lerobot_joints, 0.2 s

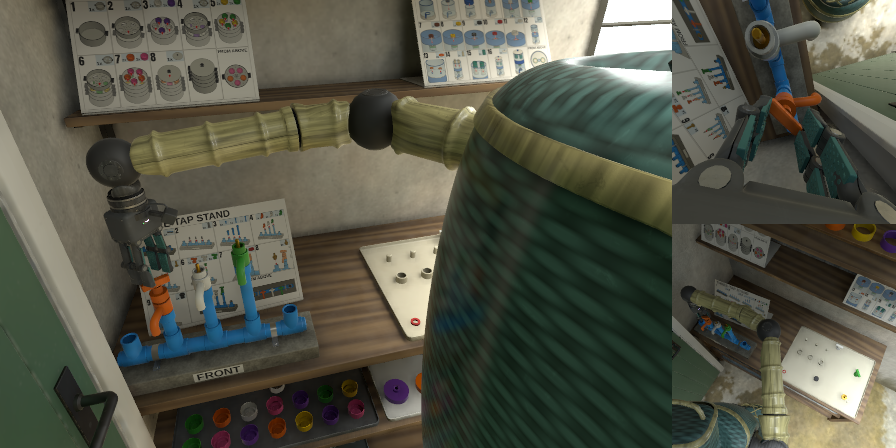R joints 93 -17 85 68 -85 -86 36, 643 434 282, -1 0 -100, -74 67 1, 40. Torso joints 774. Base. Camera -90 328 722, 81 -34 -48, -41 -91 -4
{"j1.pos": 93.1, "j2.pos": -16.5, "j3.pos": 85.1, "j4.pos": 67.7, "j5.pos": -84.8, "j6.pos": -85.7, "j7.pos": 36.3, "grip.pos": 36, "t1.pos": 774.1, "forward.pos": 0.0, "left.pos": 0.0, "turn_left.pos": 0.0}

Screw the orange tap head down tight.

{"j1.pos": 92.6, "j2.pos": -16.6, "j3.pos": 85.6, "j4.pos": 67.6, "j5.pos": -85.4, "j6.pos": -86.2, "j7.pos": 11.3, "grip.pos": 36, "t1.pos": 775.3, "forward.pos": 0.0, "left.pos": 0.0, "turn_left.pos": 0.0}
